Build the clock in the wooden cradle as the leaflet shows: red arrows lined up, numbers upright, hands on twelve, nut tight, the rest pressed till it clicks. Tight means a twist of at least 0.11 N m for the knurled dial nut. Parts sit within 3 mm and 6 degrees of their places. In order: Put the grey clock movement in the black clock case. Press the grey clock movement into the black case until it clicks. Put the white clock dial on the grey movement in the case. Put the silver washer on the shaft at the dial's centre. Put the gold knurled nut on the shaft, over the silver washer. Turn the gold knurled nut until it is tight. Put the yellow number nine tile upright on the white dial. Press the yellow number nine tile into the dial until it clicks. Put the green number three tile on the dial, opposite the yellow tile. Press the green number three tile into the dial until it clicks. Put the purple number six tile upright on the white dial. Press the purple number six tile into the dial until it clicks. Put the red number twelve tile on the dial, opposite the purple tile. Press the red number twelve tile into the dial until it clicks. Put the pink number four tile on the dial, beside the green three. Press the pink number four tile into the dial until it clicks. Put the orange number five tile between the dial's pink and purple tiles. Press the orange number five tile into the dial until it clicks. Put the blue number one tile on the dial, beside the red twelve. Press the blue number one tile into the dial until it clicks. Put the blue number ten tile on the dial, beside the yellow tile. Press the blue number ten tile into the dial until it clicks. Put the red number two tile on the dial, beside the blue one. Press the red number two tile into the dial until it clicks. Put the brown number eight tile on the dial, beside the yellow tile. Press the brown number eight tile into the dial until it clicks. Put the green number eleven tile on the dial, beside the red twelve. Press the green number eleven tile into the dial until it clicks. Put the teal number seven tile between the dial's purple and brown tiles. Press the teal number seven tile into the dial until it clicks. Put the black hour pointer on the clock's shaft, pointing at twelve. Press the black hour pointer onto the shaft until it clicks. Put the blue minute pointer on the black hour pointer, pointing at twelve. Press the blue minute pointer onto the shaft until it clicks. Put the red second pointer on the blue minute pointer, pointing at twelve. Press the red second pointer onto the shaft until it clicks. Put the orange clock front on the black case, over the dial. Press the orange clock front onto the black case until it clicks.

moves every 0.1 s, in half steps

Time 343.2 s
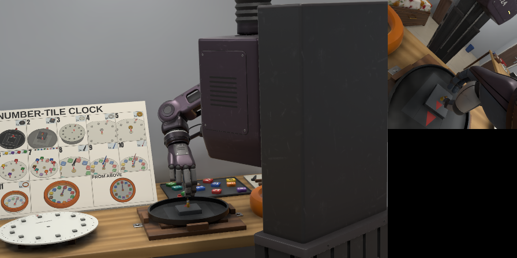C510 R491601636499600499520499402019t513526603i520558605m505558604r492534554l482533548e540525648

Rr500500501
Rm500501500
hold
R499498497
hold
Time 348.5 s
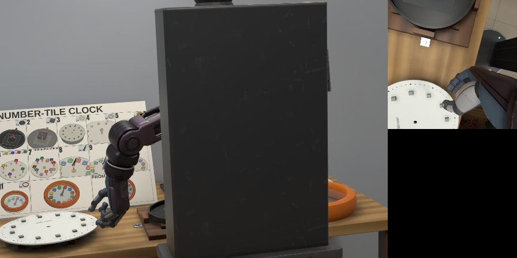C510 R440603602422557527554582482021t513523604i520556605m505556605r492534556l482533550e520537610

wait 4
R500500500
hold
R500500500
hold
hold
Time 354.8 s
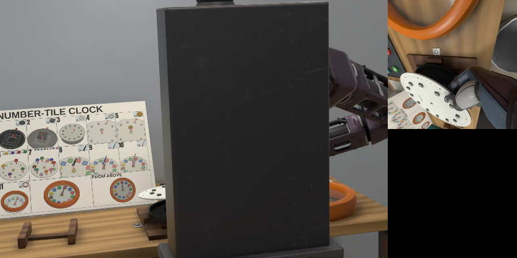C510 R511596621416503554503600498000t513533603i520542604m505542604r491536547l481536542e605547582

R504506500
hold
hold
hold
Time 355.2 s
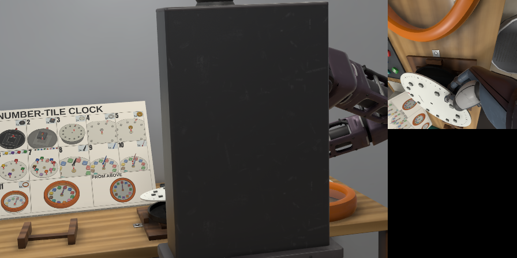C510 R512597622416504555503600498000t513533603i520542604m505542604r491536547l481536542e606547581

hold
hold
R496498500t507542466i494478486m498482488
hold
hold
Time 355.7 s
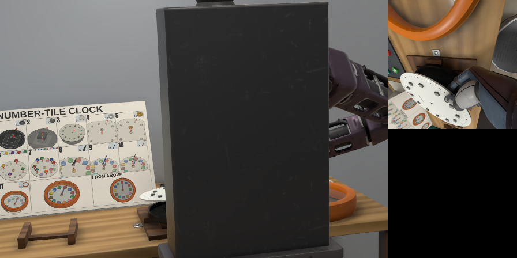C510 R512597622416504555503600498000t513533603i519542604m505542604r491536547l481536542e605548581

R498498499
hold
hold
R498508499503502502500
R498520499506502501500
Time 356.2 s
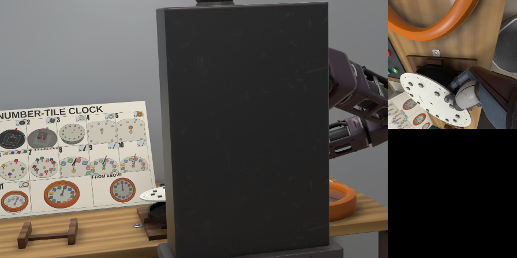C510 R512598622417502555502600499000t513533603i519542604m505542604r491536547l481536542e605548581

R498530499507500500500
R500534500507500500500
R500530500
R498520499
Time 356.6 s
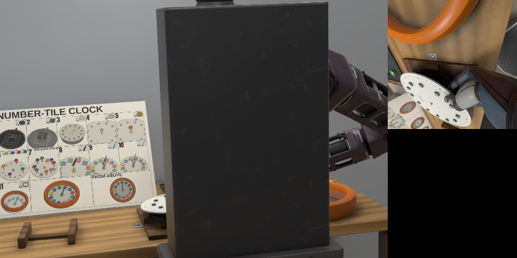C510 R512604622417501555503600503000t513533603i519542604m505542604r491536547l481536542e604553579

R498510499
hold
hold
R501500498
Rt506542467m498483489
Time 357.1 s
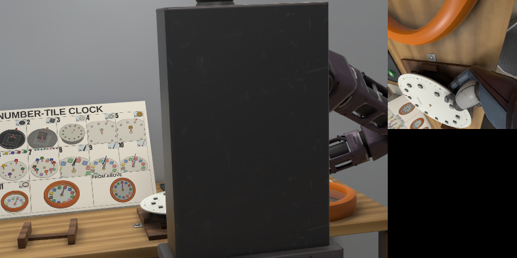C510 R512605622417500556503600503000t513533603i519542604m505542604r491536547l481536542e604554579

hold
R498498499497500493500
R498496499490500486500
R497494501479500473500
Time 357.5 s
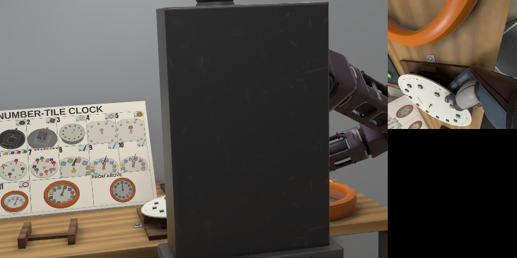C510 R513606622417506556507600500000t512533603i519542604m505542604r491536547l481536542e603552581

R494494501470500462500
R494494501467500455500
R494494501467500455500e456466559
R496494500473498464500
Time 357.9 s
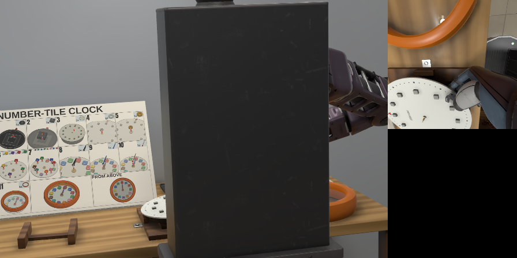C510 R512605622423536552531593481000t512534603i519542604m505543605r491536547l481536542e597544593

R494496499482498477500i494477485m498480487
R497498498491500487500
Rt508539469m498479485
hold
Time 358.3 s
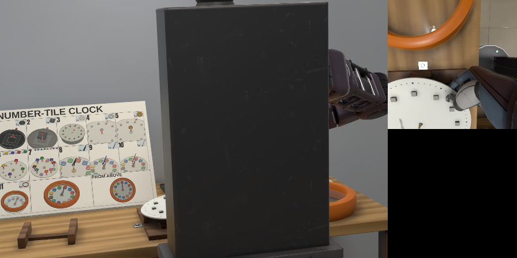C510 R512605622429552547544585471000t512535602i519543605m505544605r491536547l481536542e593542597

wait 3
R498502499
hold
hold
Rt508539470i493475484
hold
hold
Rt503523488i496487493m499488493
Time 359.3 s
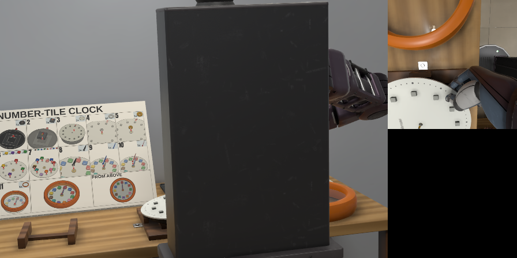C510 R512606622429552547544585472000t512535602i520543605m505544605r491536547l481536542e593542597

Rt499500500i499500500m500499500
Rt500498500i499502500m500502500
Rt499497500i498504500m500504500
R497500501t500494500i500506499m500508499r500500501l500499502
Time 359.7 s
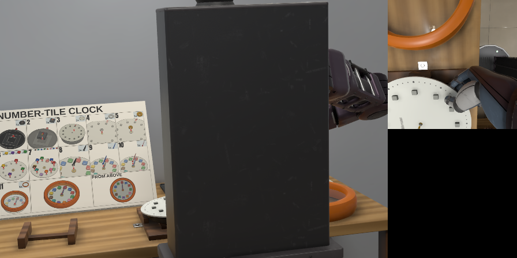C510 R512606622429552547544585471002t512532603i520546605m505546606r491536547l481536542e593542597

Rt500493501i500507500m500508499r500498505
Rt500496501i499507500m500505500r500499504l501498504
Ri499505500m500501500r500498504l501498505
R502500497r500499504
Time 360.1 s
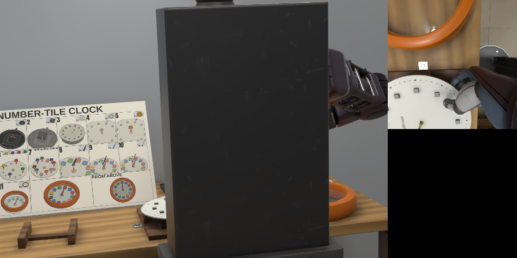C510 R512606622429553547544585471016t512526604i520554605m505554605r491534551l482533546e592542597

R503504495i500500501r500499504l500500502
R506510494t500500501i500498501r500501503l500500502
R505514496r500500502
R506516494m500499500r500500501
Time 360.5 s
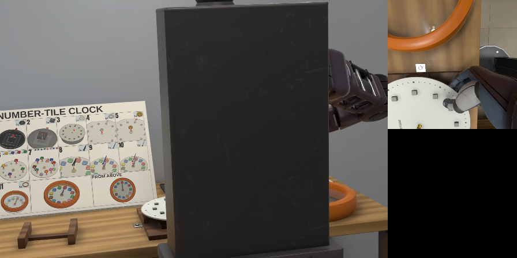C510 R513608621429553547544585471015t512526605i520554606m505553605r492534555l482533550e593543596

R507514493
R516510486
R524502480498500499500m500501500
R528484478495500492500
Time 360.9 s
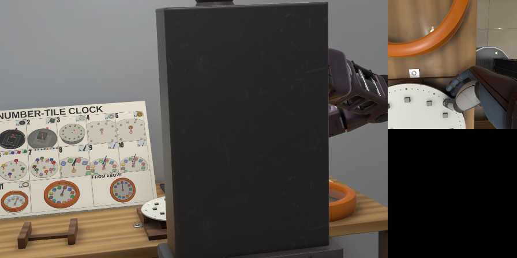C510 R518610618429553546545585471014t512526605i520553606m505552605r492534556l482533550e596543594

R524460484492500486500
R514450490489500484500
R506456494490500486500
R502472497494500491500
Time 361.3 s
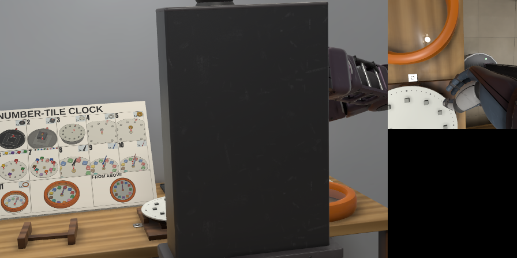C510 R521601616435563542553578465015t512526605i520553606m505553605r492534556l482533550e597537595

hold
R498496499
hold
hold
R498490499
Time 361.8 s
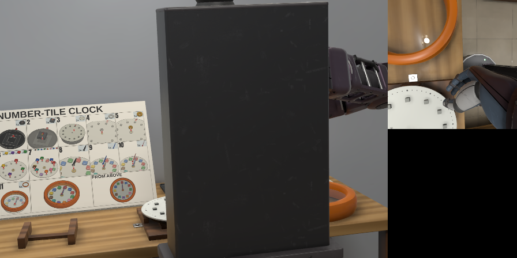C510 R521600616436564542553577465015t512526605i520553606m505553605r492534556l482533550e597536595

R498478499
R498472499
R498474499
R498484499
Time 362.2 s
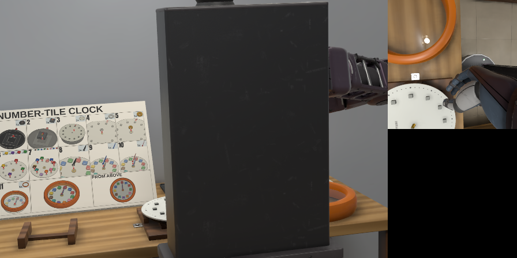C510 R521596616435564542553577465015t512526605i520553606m505553605r492534556l482533550e598534595

R498494499
hold
hold
B500498503
B500491510
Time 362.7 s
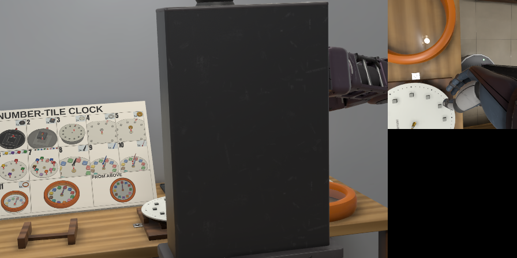C510 R521595616435564542553577465015t512526605i520553606m505553605r492534556l482533550e598534595

B499480521
B499469532
B499460542
B499453550
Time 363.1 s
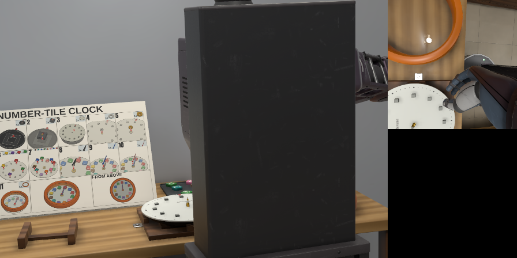C510 R523595619432564537556577470015t512526605i520553606m505553605r492534556l482533550e602534605

B499447557
B499442562
B500440564
B500439565
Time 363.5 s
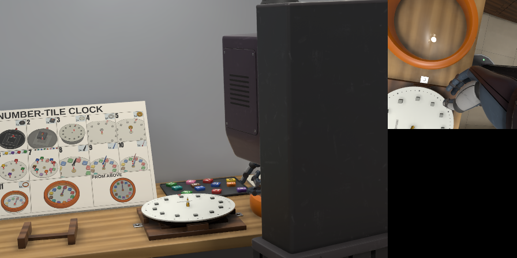C510 R528595624427564524561577480015t512526605i520553606m505553605r492534556l482533550e608534625

B500442562
B500445559
B500450554
B499457546
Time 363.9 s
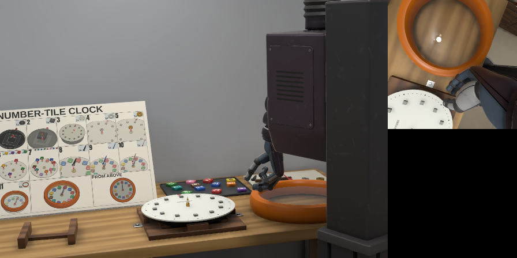C510 R531595631424564512563577490015t512526605i520553606m505553605r492534556l482533550e609534645

B499465537
B499475527
B499486515
R496498495501500498500
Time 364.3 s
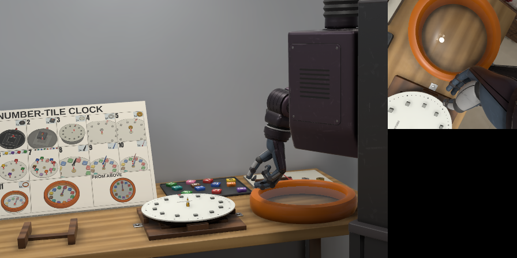C510 R532595635423564504564577496015t512526605i520553606m505553605r492534556l482533550e608534655

R498498496
hold
hold
hold
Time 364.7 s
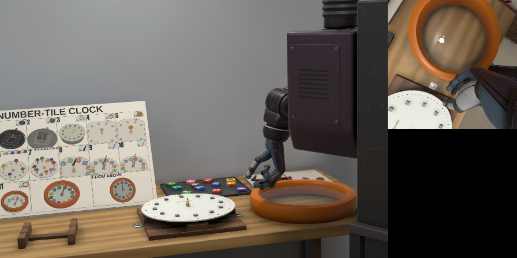C510 R532595635423564505564577497015t512526605i520553606m505553605r492534556l482533550e609534655

Rm500499500
Rt500494501i500508501m499495497
Rt500481502i498521502m499485483
Rt500470500i496530500m499484469
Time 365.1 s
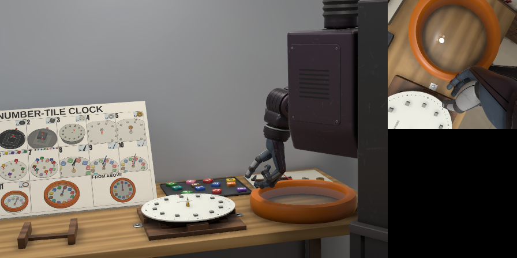C510 R532595635423564504564577497018t512523605i520558607m505550603r492534556l482533550e609534655

Rt501470497i496527497m501491467
Ri495516496m501499476
Rm501500488
Rm500500494
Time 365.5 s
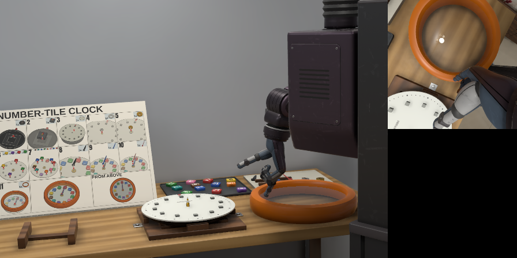C510 R532595635423564504564577497058t513492604i514588604m505537566r492534556l482533550e609534655

hold
R500498500500502500500t500507500i499493501m500500499
R504498505499510497500t500513497i499489497
R509498515500522493500t500515490i500487492
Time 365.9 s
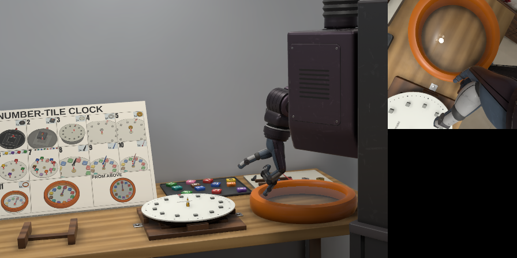C510 R532595635424564505564577496054t513494604i513584605m505537562r492534556l482533550e609534655

R518498528497540489500t500513488i501488487e496482502
R523498538497554486500t500511490i501490490e497472505
R528498546496562483500t501511495i501490495e490464505
R529498551492566483500t500504500i500499500e488460504
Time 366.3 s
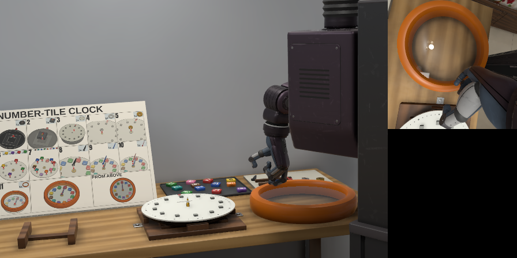C510 R537595642434570526565571474028t513511592i513568592m505537562r492534556l482533550e608529656

R528498553489568484500t501512497i502488496m500500498r500500498l501500499e491460504
R528498553488568485500t500503499i500497499m499500500r500501500l501500500e499472502
R528498553487568487500t501512496i502486495m500500499r500500499l500500499e503488499
R528498553486568489500t500498500i499502501m500500501r500500501l500500501e504486500
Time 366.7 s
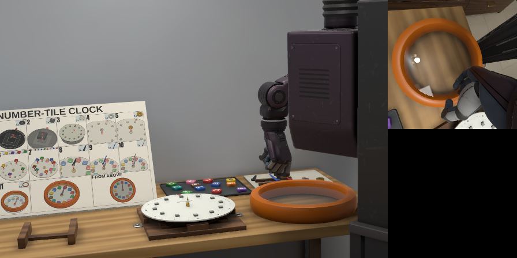C510 R544595656463580547549560436014t514521590i514558590m505537562r492534555l482533549e607523656

R529498556485568490500t500505499i501491498m500500499r500500499l500500499
R529496556484566492500t500494502i499506503m500500501r500500501l500500501
R529498556483568494500e510500499
R530498557483568497500t500495501i499506502e510500499
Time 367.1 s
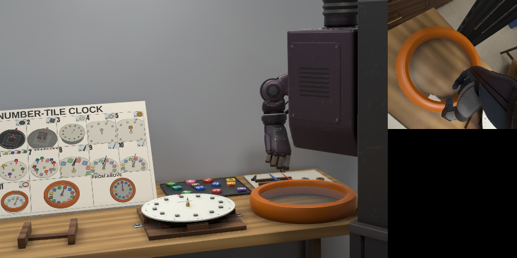C510 R552595668492588547515548414015t514520590i514559592m505536562r492534555l482533550e609522656

R529498559484566499500e510504499
R530498557483566501500e511508497
R531496560483568504500e511508497
R531498560484568507500
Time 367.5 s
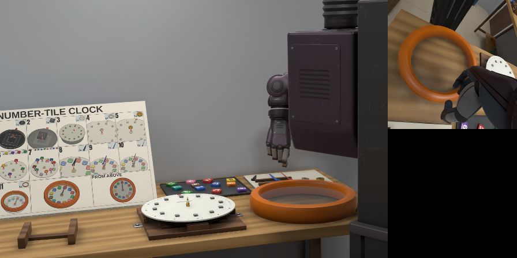C510 R558595678510593536476538410018t514518590i514560592m505537562r492534556l482533550e611523656

R532498558485566509500
R533500556486566510500
R533500556488566511500
R533506556490568512500
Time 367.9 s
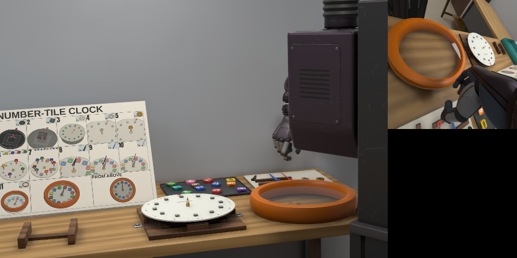C510 R566595692517597517430524433018t514518590i514560592m505537562r492534556l482533550e613526655

R531512552490566515500
R530520550492568516500
R529526544494568517500
R526534538497564517500
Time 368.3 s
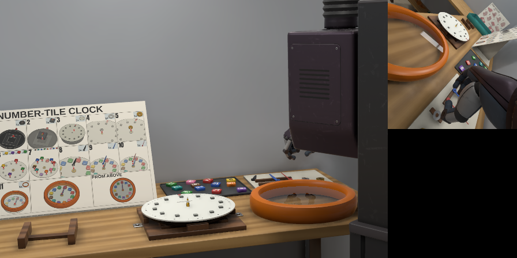C510 R572599702511599503404511472018t514518590i514560592m505537562r492534556l482533550e616531654

R524538534499562516500
R519536526501554513500
R511526516501538510500
R505516508501522506500
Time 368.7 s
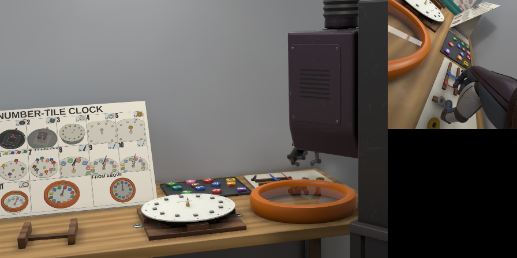C510 R576606708501600499400501510018t514518590i514560592m505537562r492534556l482533550e619535652

hold
R499500497502502501500
R499498497
hold
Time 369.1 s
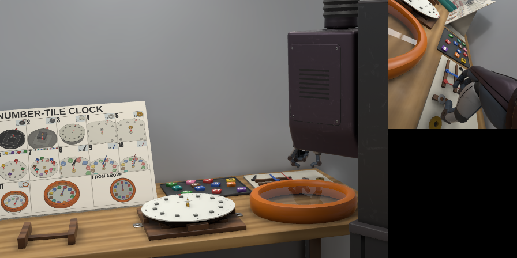C510 R576607708500600500401500514018t514518590i514560592m505537562r492534556l482533550e620536651

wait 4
R498496496
hold
R499498497
hold
R499500497
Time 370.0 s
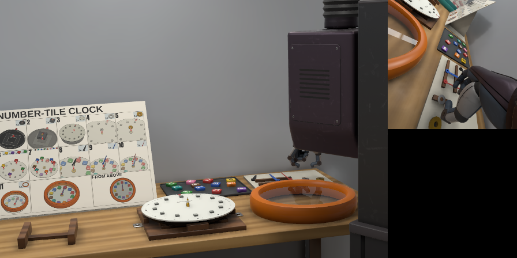C510 R576607708500600500401500514018t514518590i514560592m505537562r492534556l482533550e620536651

R500508496
R502520497
R502530497
R501538494
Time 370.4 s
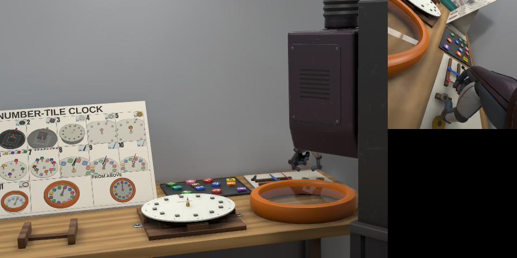C510 R576611708500600500401500514018t514518590i514560592m505537562r492534556l482533550e619538651

R500532496
R499520497
R499508497
R499502497
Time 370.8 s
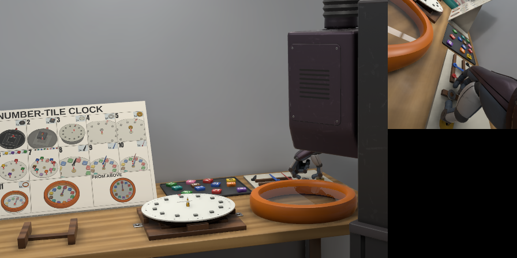C510 R576616708500600500401500514018t514518590i514560592m505537562r492534556l482533550e617541651

hold
hold
Rt501505500i501495500
hold
Ri500495500
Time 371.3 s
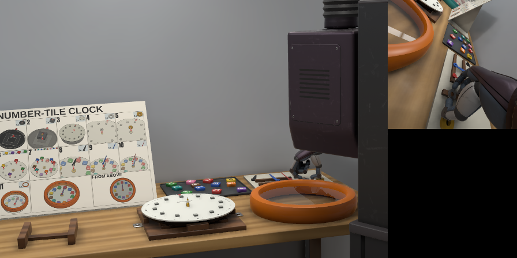C510 R576616708500600500401500514012t515522591i515556592m505537562r492534556l482533550e617541651

Rt500502500i500495500
Ri501495500
Rt500502500i501494500
Rt500503500i501494500
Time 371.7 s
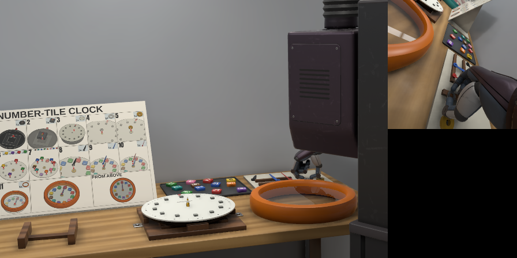C510 R576616708500600500401500514007t514524591i515551592m505537562r492534556l482533550e617541651

Rt500502500i500499500
Rt500502499i500498498r500500499
Rt501505497i501495496m500500498r500500498l500500498
Rt501506497i501493496m500500497r500500497l501500498
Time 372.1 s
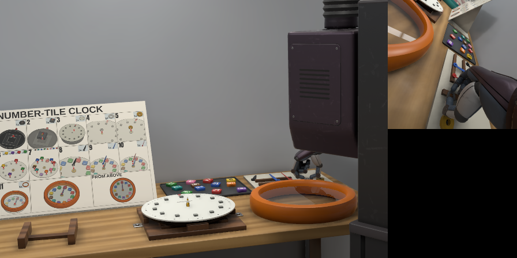C510 R576616708500600500401500514007t515524591i515551592m505537561r492534554l482533549e617541651

hold
R499494497t500506497m500500497r500500498l501501498
R498484496r500500498
R494468494m500500497r500500498l500500498
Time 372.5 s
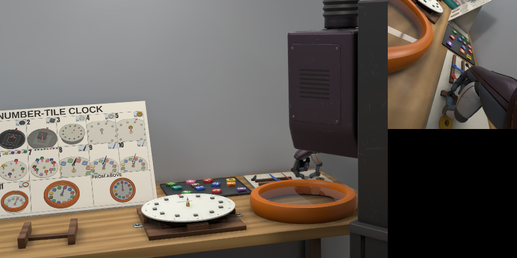C510 R576615708500600500401500514007t515524591i515551592m505537558r492534552l483534547e618541651

R485444486
R474426474m500500497r500500498l500500498
R460418463
R447426453
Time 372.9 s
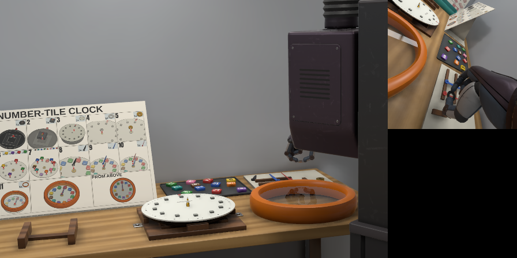C510 R571602703500600500401500514007t515524591i515551592m505537555r492534550l482534545e625532650

R431448440m500501498r500501498l500501498
R420472431
R418488427
R416496426
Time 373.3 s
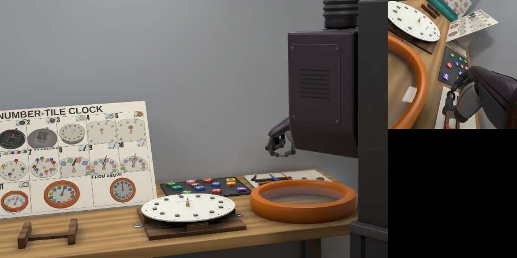C510 R554594689500600501401500514007t515524591i515551592m505538553r492535548l482534543e627528650

R416500426r500501499l500501499
R415500425
R415498425e455492519
R415498425
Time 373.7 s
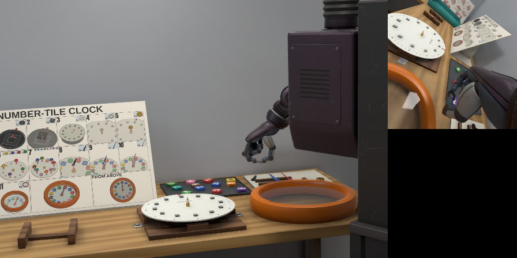C510 R537594674500600501401500514007t515524591i515551592m505538553r492535547l482535542e620527653

R416498426
R416500426
R416500426
R416500426
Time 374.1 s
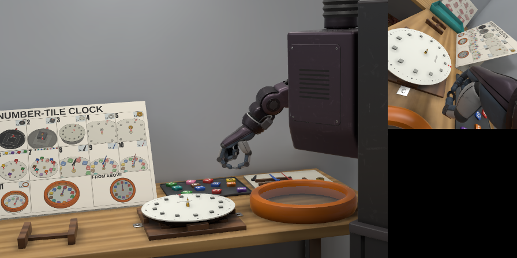C510 R519594659500600500401500514007t515524591i515551592m505538553r492535547l482535542e607528656

R416500426
R416500426e417514504
R417506425e413516500
R422516429
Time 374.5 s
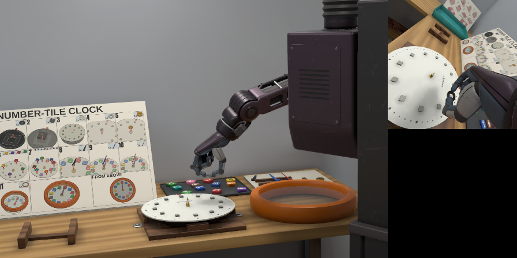C510 R502596644500600500401500514007t515524591i515551592m505538553r492535547l482535542e590532657

R432526439
R447530453
R466528467
R481518481
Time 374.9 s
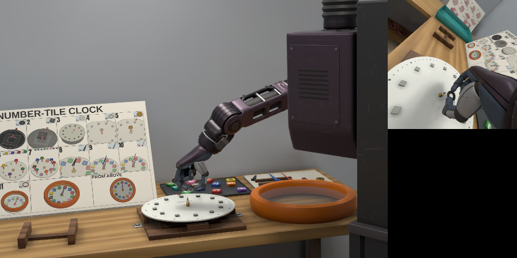C510 R493601636500600500401500514007t515524591i515551592m505538553r492535547l482535542e577538655

hold
hold
R501500498
hold
hold
